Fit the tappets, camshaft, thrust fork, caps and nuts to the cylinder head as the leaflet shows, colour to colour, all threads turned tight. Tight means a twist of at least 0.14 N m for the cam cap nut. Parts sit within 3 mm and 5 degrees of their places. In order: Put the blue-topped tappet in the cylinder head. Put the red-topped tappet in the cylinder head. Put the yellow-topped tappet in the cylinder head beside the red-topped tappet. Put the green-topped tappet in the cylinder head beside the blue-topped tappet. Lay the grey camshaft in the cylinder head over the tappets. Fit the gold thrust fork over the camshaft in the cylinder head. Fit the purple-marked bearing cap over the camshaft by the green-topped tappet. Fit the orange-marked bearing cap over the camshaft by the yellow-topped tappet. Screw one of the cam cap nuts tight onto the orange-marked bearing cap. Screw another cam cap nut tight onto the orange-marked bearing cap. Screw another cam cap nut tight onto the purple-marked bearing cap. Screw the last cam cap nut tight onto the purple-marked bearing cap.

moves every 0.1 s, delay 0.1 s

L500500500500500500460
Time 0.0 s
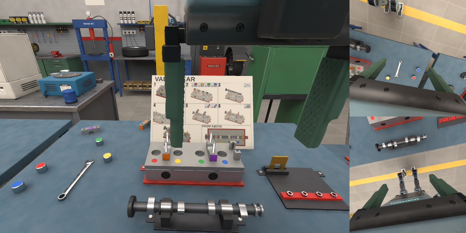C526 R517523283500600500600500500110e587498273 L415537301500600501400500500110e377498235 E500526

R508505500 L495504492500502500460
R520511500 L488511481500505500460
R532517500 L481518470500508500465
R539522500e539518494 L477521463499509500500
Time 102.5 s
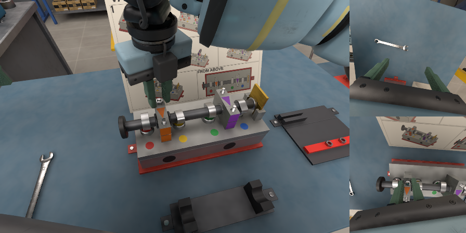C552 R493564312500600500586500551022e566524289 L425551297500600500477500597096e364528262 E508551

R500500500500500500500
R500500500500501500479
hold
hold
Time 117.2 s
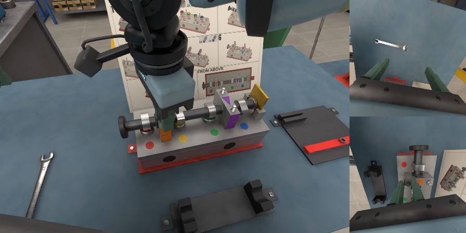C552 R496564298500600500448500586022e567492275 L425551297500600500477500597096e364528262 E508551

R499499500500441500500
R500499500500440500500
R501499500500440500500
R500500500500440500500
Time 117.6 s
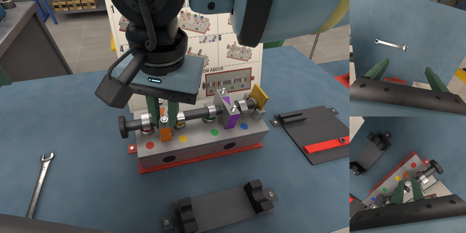C552 R496564299500600500403500526022e571503281 L425551297500600500477500597096e364528263 E508551

R500500500500440500500e502514506
R500500500500440500500
R500500500500443500500
R500500500500446500500e502508503
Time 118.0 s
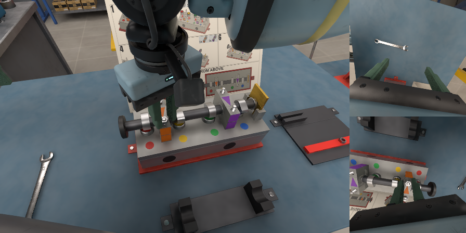C552 R497564299500600500426500433022e572509284 L425551297500600500477500597096e364528263 E508551

R499500500500445500500
R499500499500443500500e500508503
R500501499500441500500
R500500500500440500500
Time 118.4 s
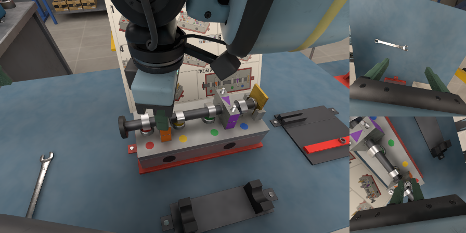C552 R496564299500600500488500401022e571513286 L425551297500600500477500597096e364528263 E508551

R500500501500440500500
R500500500500440500500e500510503
R500500500500440500500
R500500500500440500500
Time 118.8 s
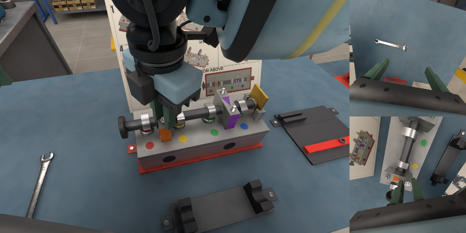C552 R496564299500600500578500437022e571519287 L425551297500600500477500597096e364528262 E508551

R499500500500440500500
R500500500500439500500
R500500500500440500500e498508502
R500500500500441500500
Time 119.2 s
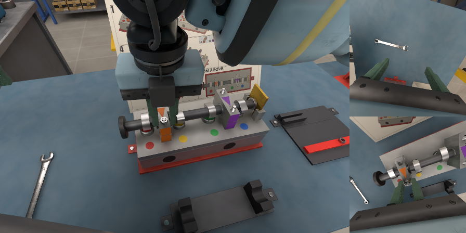C552 R496564299500600500599500510022e571524289 L425551297500600500477500597096e364528262 E508551

R500499500500457500500
R500500500500481500500
hold
hold
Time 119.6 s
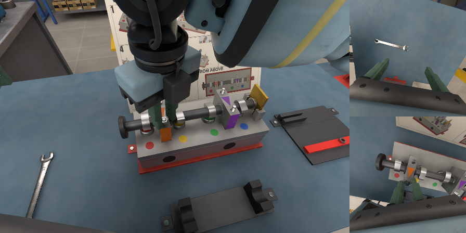C552 R496564299500600500576500565022e571526289 L425551297500600500477500597096e364528262 E508551

R500500500500518500479e502482496
R500500500500536500500
R501500500500549500500e501484496
R500500500500556500500
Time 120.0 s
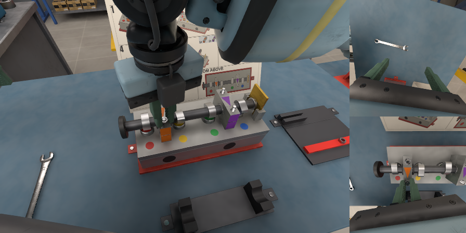C552 R496564299500600500593500536013e571521288 L425551297500600500477500597096e364528263 E508551

R500500500500560500500
R500500500500561500500e501487496
R500500500500560500500
R500500500500559500500
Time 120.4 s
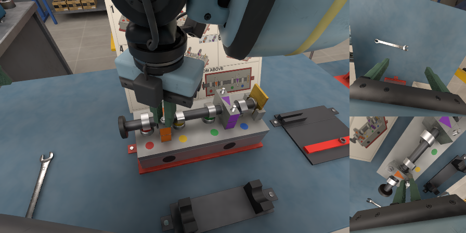C552 R496564299500600500587500450013e571516287 L425551297500600500477500597096e364528263 E508551

R500500500500557500500
R500500500500554500500
R500501500500555500500
R501501500500558500500
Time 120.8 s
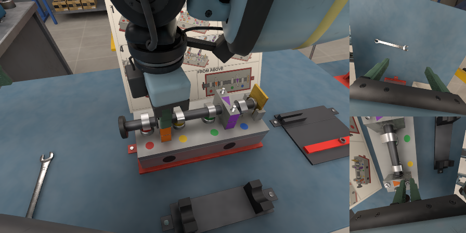C552 R496564299500600500521500402013e571512285 L425551297500600500477500597096e364528263 E508551

R501501500500560500500
R501501500500560500500
R501501500500560500500e498483492
R501501500500560500500
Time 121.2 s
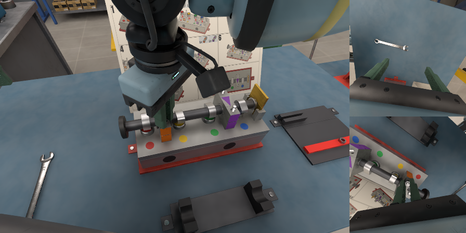C552 R496564299500600500447500415013e571507283 L425551297500600500477500597096e364528263 E508551

R501501500500560499500
R501501500500560499500
R501501500500560500500e494481490
R501501500500560499500
